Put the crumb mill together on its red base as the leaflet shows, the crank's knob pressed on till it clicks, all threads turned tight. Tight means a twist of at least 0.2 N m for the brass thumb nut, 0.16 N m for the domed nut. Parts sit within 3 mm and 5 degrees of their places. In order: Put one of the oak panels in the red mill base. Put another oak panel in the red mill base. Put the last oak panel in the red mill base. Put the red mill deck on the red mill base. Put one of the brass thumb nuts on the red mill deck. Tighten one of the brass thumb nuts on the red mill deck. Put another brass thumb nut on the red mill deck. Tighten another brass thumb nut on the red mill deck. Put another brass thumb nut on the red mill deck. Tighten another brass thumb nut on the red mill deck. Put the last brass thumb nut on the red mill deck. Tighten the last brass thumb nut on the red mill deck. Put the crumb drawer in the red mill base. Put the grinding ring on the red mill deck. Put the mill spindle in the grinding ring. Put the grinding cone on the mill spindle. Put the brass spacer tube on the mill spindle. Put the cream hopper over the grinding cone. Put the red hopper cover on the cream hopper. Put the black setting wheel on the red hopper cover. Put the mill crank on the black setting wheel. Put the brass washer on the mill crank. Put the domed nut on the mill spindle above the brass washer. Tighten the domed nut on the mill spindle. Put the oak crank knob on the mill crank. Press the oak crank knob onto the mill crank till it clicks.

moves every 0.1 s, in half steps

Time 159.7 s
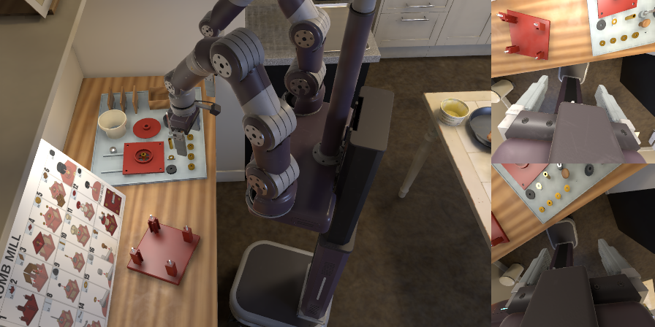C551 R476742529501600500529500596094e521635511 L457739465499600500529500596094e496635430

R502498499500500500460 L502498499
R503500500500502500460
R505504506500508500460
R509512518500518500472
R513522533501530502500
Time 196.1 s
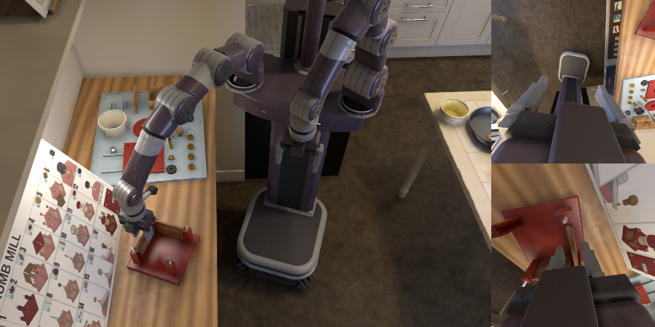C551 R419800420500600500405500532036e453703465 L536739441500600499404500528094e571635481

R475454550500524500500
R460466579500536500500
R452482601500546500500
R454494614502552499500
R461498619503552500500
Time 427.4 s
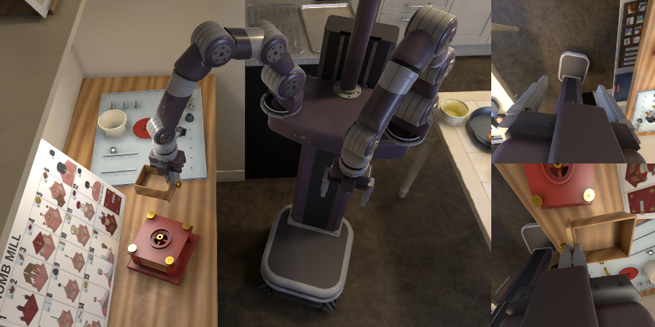C551 R443771451500600501403500523007e481659471 L565740413500600499404500529094e600635452

R558506389497506500500
R563508395497506500500
R571506399497506500500
R578506404497504500500
R587506410
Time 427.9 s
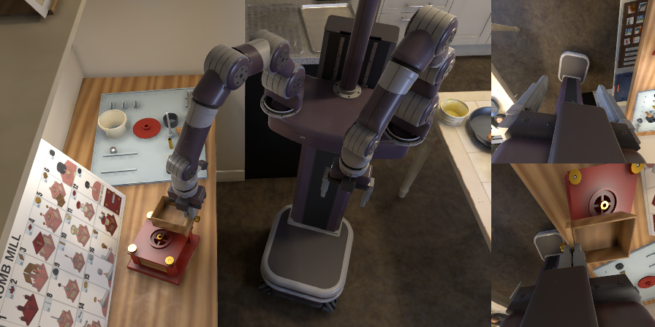C551 R462774419500600501404499529007e490663454 L565740413500600499404500529094e600635452

R592506419499502498500
R591518425499504498500
R583538428497504500500
R564562443
R537586466497502500500
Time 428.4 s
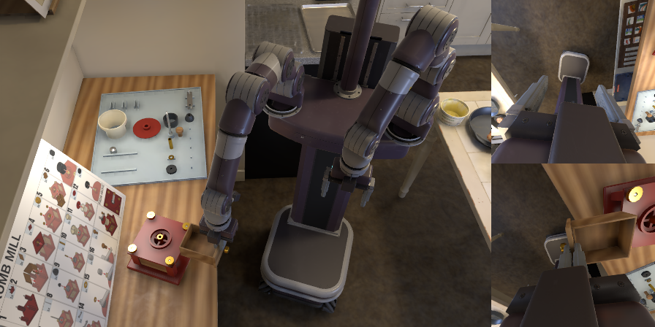C551 R483783400500600501405499532007e501672440 L565740413500600499404500529094e600635452

R516588485
R505574496
R501552502
R501530502
R503514500
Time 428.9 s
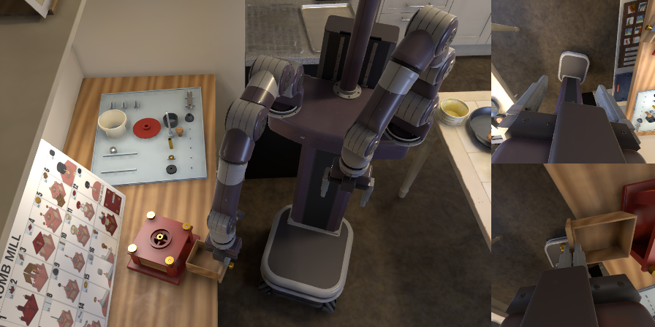C551 R485801398500600500405500532007e500686435 L565740413500600499404500529094e600635453

hold
hold
hold
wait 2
R501496504
R502496506
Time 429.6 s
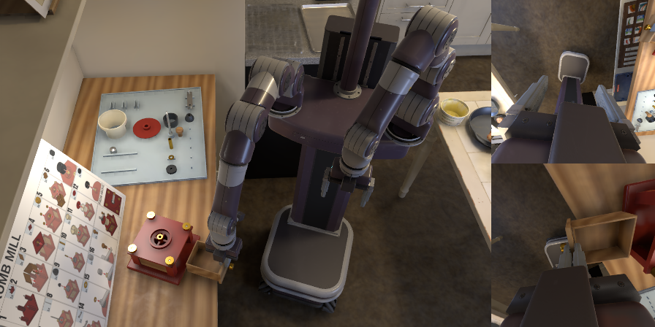C551 R485802398500600500405500532007e500687435 L565740413500600499404500529094e600635452

hold
hold
R501498502
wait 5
R495498504501500502500
R485500507
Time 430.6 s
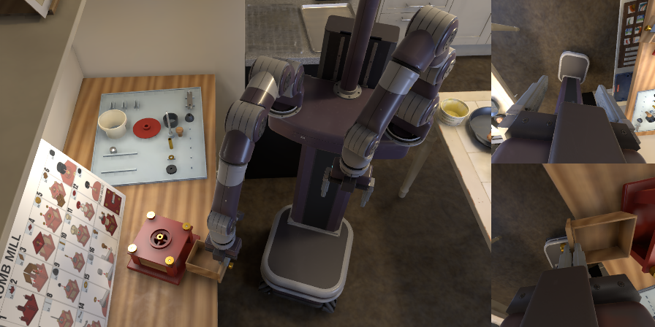C551 R484802398500600500405500532007e500687435 L565740413500600499404500529094e600635452

R467504510
R451506515500500503500
R442502520
R440498521
R443498521
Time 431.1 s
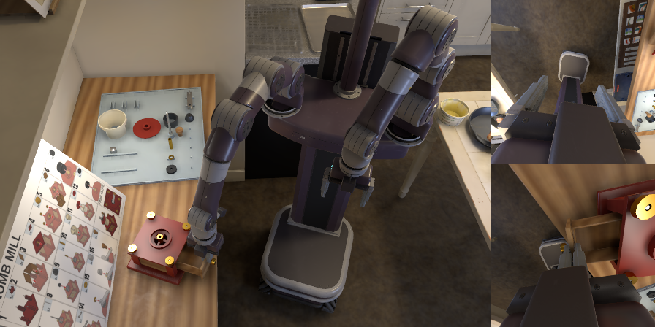C551 R471804402499600500405499532007e492689438 L565740413500600499404500529094e600635452

R450498521
R465496514
R479496509
hold
R500496503
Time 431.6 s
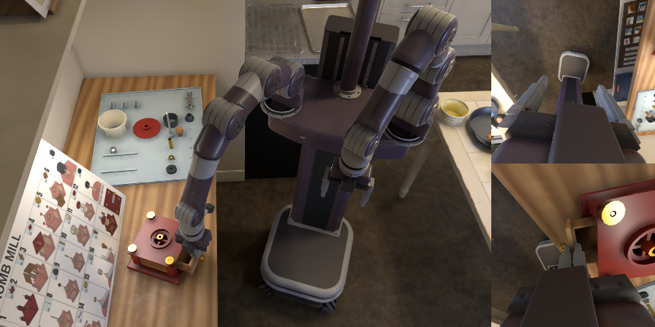C551 R462804405499600500405499532007e487690440 L565740413500600499404500529094e600635452

hold
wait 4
R498498501
R494498505
R488498507
R483500508
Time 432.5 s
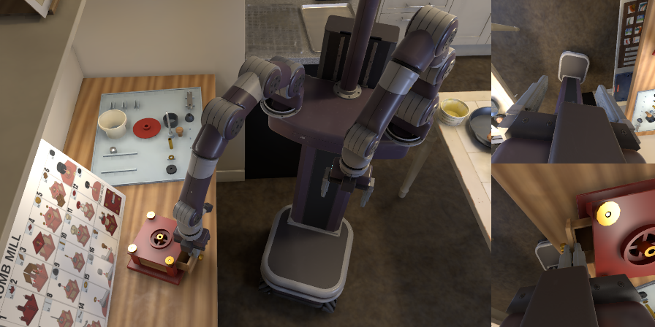C551 R461804406499600500405499532007e486691441 L565740413500600499404500529094e600635452

R488502507
R495502504
R500500503
hold
hold
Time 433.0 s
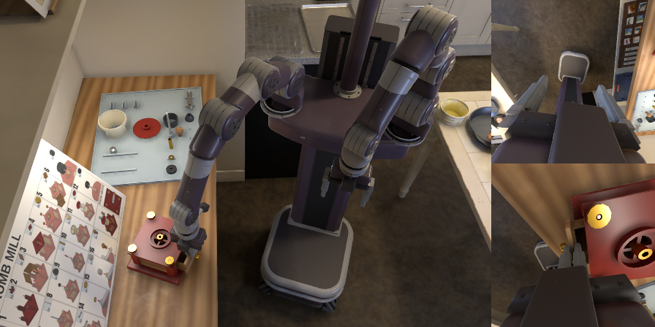C551 R458805407499600500405499532007e485692441 L565740413500600499404500529094e600635452

hold
R501498502500500500510
hold
hold
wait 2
R503490500
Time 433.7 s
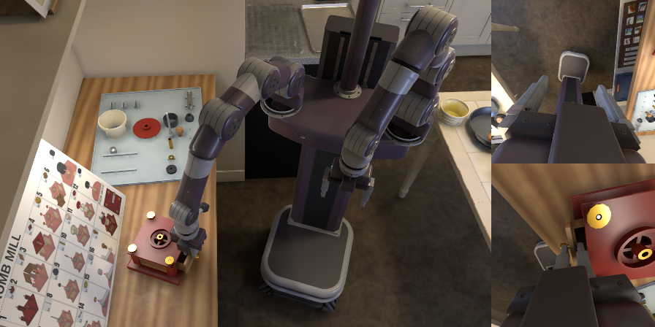C551 R458805407499600500405499532017e485692441 L565740413500600499404500529094e600635452

R504480502
R512466499500500497500
R524458494
R547470486
R570496479
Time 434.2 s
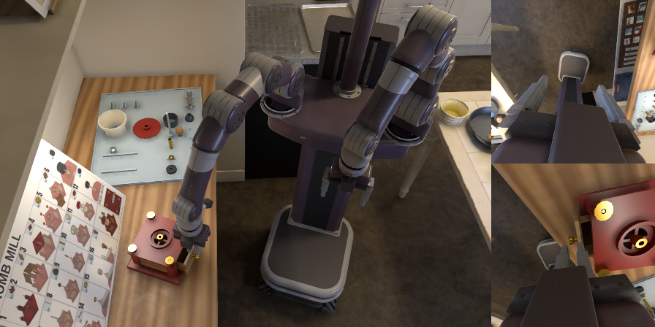C551 R464797405500600500405500532017e488685441 L565740414500600499404500529094e600635452

R558530483
R533556490
R503558500
R482546509
R465524514
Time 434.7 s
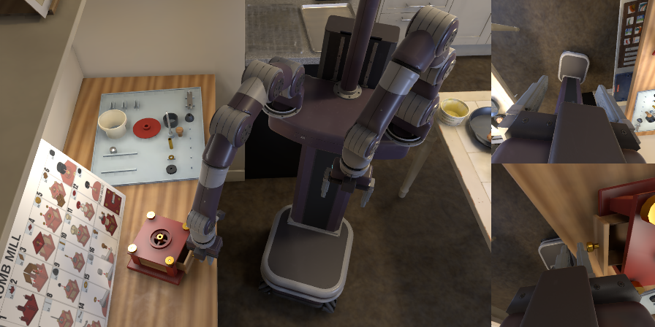C551 R470809403500600501405500532017e490695437 L565740413500600499404500529094e600635452

R458506517
R461498515
R469498512
R481498508
R491498505
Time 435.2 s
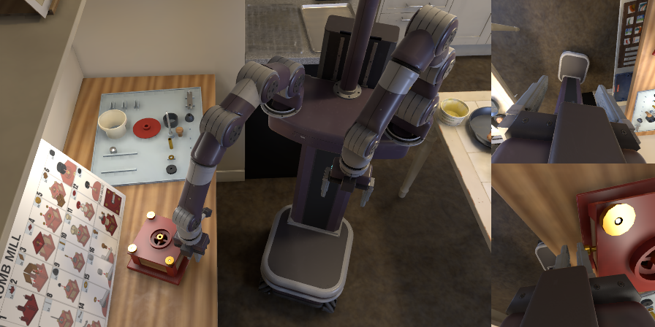C551 R460811406500600500405500532017e485697440 L565740413500600499404500529094e600635452

hold
hold
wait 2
R500498503
hold
R500498503
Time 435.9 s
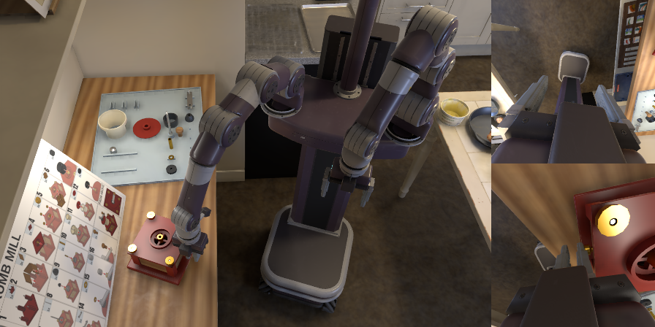C551 R459811406500600500405500532017e484697440 L565740413500600499404500529094e600635452

hold
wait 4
R506498501
R512494499
R515478496
R516458498
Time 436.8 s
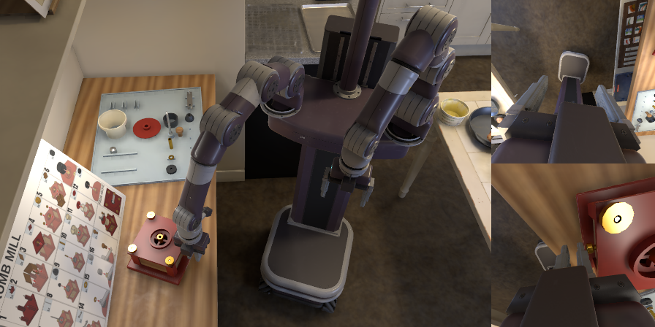C551 R461809406500600500405500532017e485695440 L565740413500600499404500529094e600635452

R509434508500502500500
R496418524500506500500
R479420554500516500500
R465436583502524499500
R453464600502530499500
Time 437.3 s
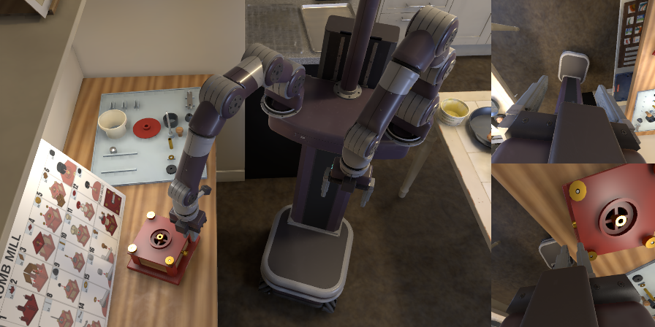C551 R458790416500600500409500542017e485677449 L565740413500600500404500529094e600635452

R444488607502536499500
R437498607503538500500
R435502609503540500500
R435504609501540502500
R435506609501540502500
